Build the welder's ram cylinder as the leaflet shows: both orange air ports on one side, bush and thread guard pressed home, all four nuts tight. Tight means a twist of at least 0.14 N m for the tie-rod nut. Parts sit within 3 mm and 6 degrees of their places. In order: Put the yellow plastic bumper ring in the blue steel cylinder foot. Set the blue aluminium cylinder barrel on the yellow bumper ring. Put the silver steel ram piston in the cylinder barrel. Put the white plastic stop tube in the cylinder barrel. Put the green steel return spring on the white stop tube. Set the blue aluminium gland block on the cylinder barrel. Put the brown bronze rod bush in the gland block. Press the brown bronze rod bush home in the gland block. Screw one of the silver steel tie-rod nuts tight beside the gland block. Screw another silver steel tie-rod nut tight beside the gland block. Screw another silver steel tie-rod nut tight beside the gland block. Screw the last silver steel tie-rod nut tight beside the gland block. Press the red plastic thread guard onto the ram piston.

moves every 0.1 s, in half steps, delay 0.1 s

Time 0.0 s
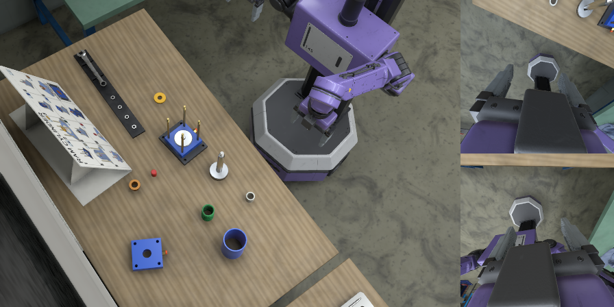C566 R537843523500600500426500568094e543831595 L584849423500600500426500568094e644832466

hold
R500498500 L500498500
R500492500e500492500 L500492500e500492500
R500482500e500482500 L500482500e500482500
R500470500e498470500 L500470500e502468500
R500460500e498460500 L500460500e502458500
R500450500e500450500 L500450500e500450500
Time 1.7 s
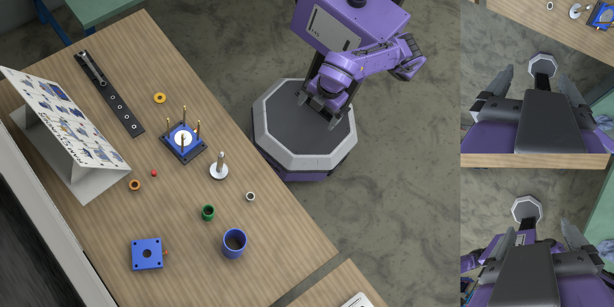C566 R537815523500600500426500568094e545804594 L584821423500600500426500568094e643807466

R500444500e500444500 L500444500e500444500
R500446500e500446500 L500444500e502444500
R500442500e502444500 L500442500e498444500
R500444500e500444500 L500444500e502442500
R500442500e500444500 L500444500e500442500
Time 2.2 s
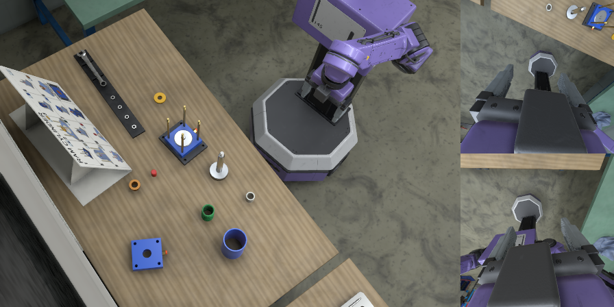C566 R536803523500600500426500568094e545792594 L584809423500600500426500568094e643795466

R500442500e500444500 L500442500e500444500
R500442500e502442500 L500442500e498444500
R502446500e498444502 L500444500e502442502
R502444500e500444500 L500444500e502442500
R500444500e498444500 L502444500e502442500
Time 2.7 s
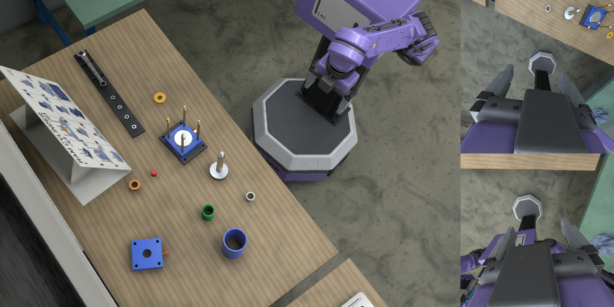C566 R537792523500600500426500568094e545780595 L584798423500600500426500568094e643783466

R500442500e502444500 L500442500e500444500
R500444500e500444500 L500444500e500444500
R500444500e498446502 L500444500e500444500
R500444502e500444500 L500444500e500444500
R500444502e498446500 L500444500e502444500
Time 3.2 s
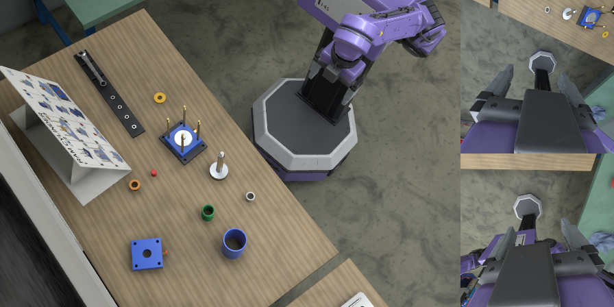C566 R537781523500600500426500568094e545771594 L584787423500600500426500568094e643774466

R500446500e498446502 L500446500e502442502
R502452500e492450504 L500452500e508438502
R500462500e488458503 L502462500e512442503
R500472500e490470503 L502472500e510458503
Re496482502 L500484500e504476500
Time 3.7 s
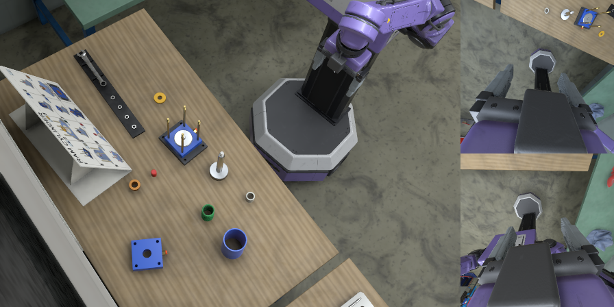C566 R537771523500600500426500568094e543759595 L584777423500600500426500568094e644760466

Le500492500
hold
hold
hold
hold
B502500502
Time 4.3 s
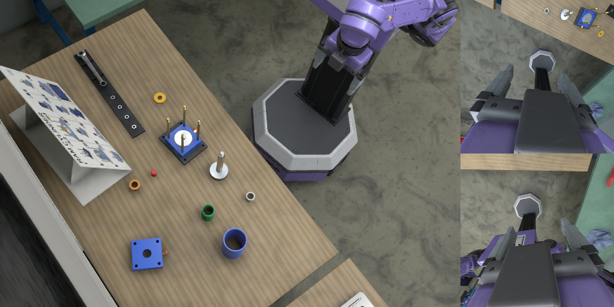C566 R536770523500600500426500568094e543758595 L584776422500600500426500568094e644759466

B510500514
B524501532
R497500490 L498502492 B537502549
L497508480 B545502558
B546502559
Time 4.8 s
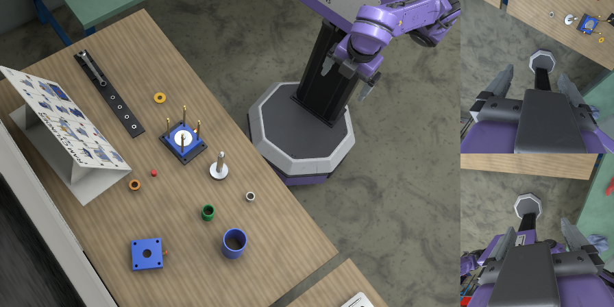C566 R533770506500600499420501560094e530758572 L591775411500600499420500560094e647759457

B541502554
B530501540
B515501519
L505490522 B508500498
R501496520 L499492520 B513500480
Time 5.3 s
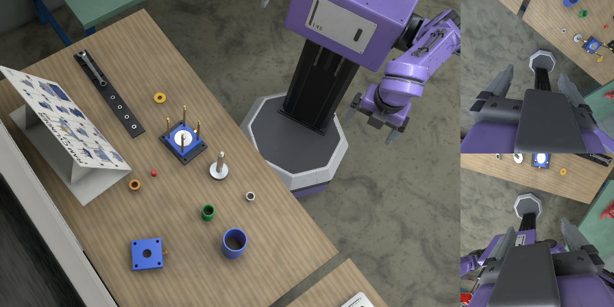C566 R531770476500600501412500548094e521758549 L602777390500600501412500548094e649759448

B524499463
R487506489 L485506489 B535499449
R485508481 B544498437
B550497430
L494500500 B552497425
